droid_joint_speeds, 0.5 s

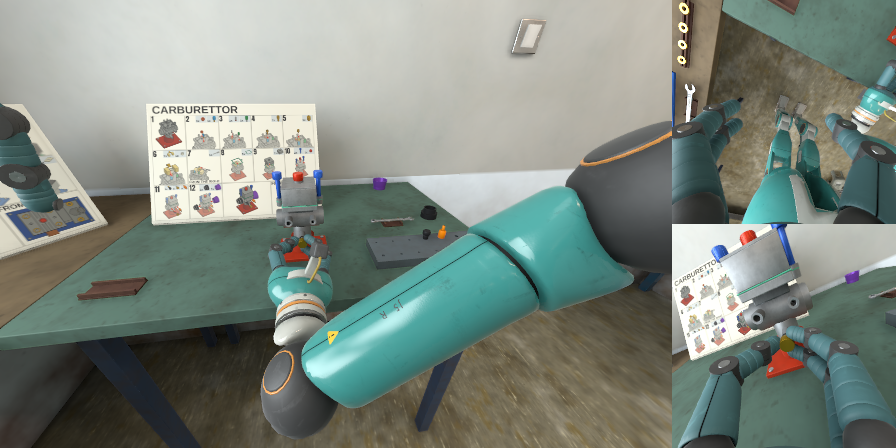R joints 68 16 -104 80 -29 -93 -127, 546 -1 53, 100 -1 0, -1 -94 -34, 5, tips 0 -11 145, 12 11 146, -12 11 146. L joints 85 79 -66 125 -81 87 -4, 370 239 221, 0 -1 -100, 35 -94 1, 95, tips 0 56 146, 12 -55 147, -12 -56 147. Torso joints 480. Base. Head -9 29. Camera 198 -14 282, 87 -13 -48, -15 -99 0

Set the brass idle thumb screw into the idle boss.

[-0.14, 0.05, 0.22, 0.04, -0.15, 0.11, 0.65, 1.00, 0.000, 0.000, 0.000, 0.000, 0.000, 0.000, 0.000, 0.000, 0.000, 0.00, 0.00, 0.00, 0.00, 0.00, 0.00, 0.00, 0.25, 0.000, 0.000, 0.000, 0.000, 0.000, 0.000, 0.000, 0.000, 0.000, 0.000, 0.000, 0.000, 0.000, 0.00, 0.00]
